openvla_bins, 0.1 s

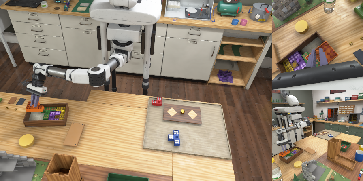R -607 85 1396, -25 95 18, -91 -29 28, 13. Base. Camera 1137, 3 -73 -68

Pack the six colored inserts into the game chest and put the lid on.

128 130 130 128 128 128 0 128 128 128
